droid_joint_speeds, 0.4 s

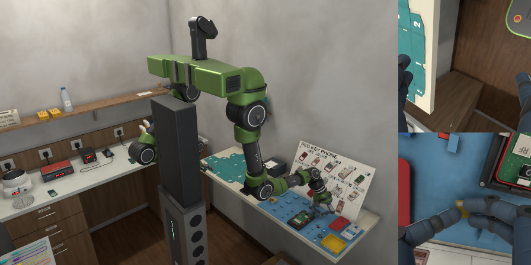R joints 5 6 79 -39 -69 -107, 520 -325 914, 1 -2 -100, -36 93 -2, 4, tips 0 -12 129, 12 7 130, -12 10 132. L joints 8 -56 137 0 -94 0, 160 232 1010, 45 6 -89, -88 -13 -45, 126, tips 0 75 145, 12 -74 147, -12 -74 147. Torso joints 831. Base. Camera -588 -930 1931, 49 77 -41, 83 -56 -6

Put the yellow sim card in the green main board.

[-0.22, -0.39, 0.54, -0.07, -0.54, 0.42, 1.00, 0.000, 0.000, 0.000, 0.000, 0.000, 0.000, 0.000, 0.000, 0.000, 0.00, 0.00, 0.00, 0.00, 0.00, 0.00, 0.00, 0.000, 0.000, 0.000, 0.000, 0.000, 0.000, 0.000, 0.000, 0.000, 0.000, 0.000, 0.000, 0.000]
